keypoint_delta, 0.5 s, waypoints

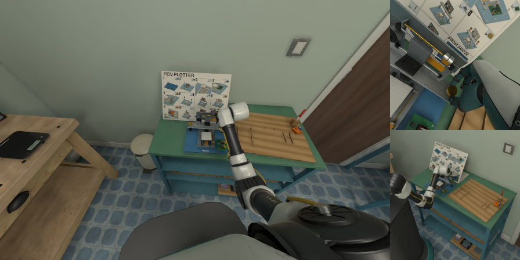R 175 579 531, 0 100 -1, 2 1 100, 9, tips 10 31 124, 20 64 125, 6 45 81, -10 41 72, -21 39 64. Base. Head -15 48. Camera 655, 0 76 65, 100 -1 0

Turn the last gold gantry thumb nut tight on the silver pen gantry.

R499499500500501493501501507t506495500i495506500m500500500r500500499l500500500 B500500500
